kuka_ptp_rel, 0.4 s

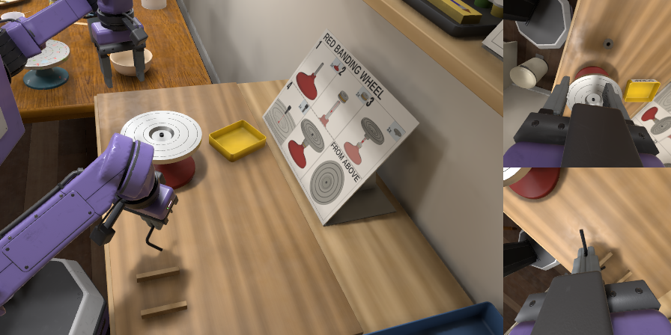R joints 90 49 110 97 -42 -111 13, 528 -158 938, 8 35 -93, 96 -29 -3, 4. L joints 116 46 101 109 -5 -144 -110, 396 156 1036, 0 0 -100, 84 54 0, 60. Torso joints 595. Camera 678 -677 1551, 2 75 -67, 100 5 8

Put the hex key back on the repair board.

R: PTP_REL {A1 -5.24, A2 6.22, A3 2.56, A4 7.72, A5 -11.38, A6 4.35, A7 -15.05}
R: GRIP(0.0)
L: PTP_REL {A1 -3.11, A2 -4.78, A3 0.37, A4 -4.76, A5 -3.82, A6 -0.30, A7 -19.52}
L: GRIP(10.5)
